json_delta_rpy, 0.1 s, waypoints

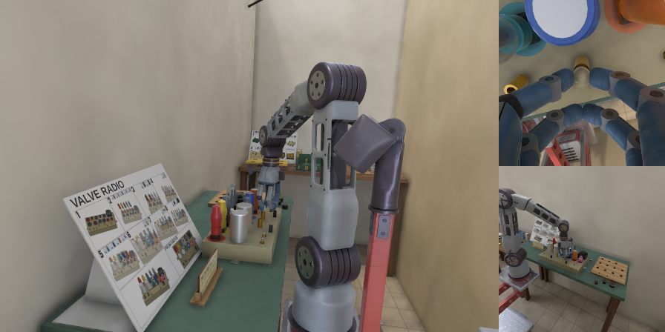R 503 -324 84, 1 1 -100, -27 -96 -1, 11, tips 18 -13 146, 18 14 146, -18 6 143, -18 -6 143. Base. Camera 406 777 426, 15 -97 -18, -99 -16 4

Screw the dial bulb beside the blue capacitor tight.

{"arm": {"position": {"x": 4.8, "y": 7.4, "z": 1.0}, "rotation": {"roll": 0.0, "pitch": 0.2, "yaw": -29.8}, "grip": 0.00, "thumb": {"thumb_x": 0.0, "thumb_y": 10.0, "thumb_z": -3.7}, "index": {"index_x": 0.0, "index_y": -14.1, "index_z": -5.3}, "middle": {"middle_x": 0.0, "middle_y": -6.4, "middle_z": -3.0}, "ring": {"ring_x": 0.0, "ring_y": 6.7, "ring_z": -3.0}}, "base": {"forward": 0.0, "left": -0.7, "turn_left": 0.0}}
